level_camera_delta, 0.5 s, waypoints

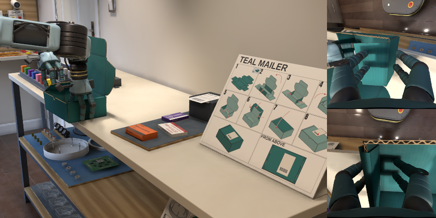R -298 436 1437, 4 100 -5, -59 6 80, 51, tips 18 -34 131, 19 33 131, -19 34 131, -19 -33 131. L -435 359 1598, 30 86 -41, -51 51 69, 56, tips 18 36 131, 19 -36 131, -19 -36 131, -19 36 131. Base. Camera 1275, 0 28 96, 100 1 0

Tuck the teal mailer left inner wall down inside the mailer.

R500512500497501498516t500500499i500516500m500508501r500499500 L508536492513500510485t500490499i500512498m500515498r500485498 B500500500
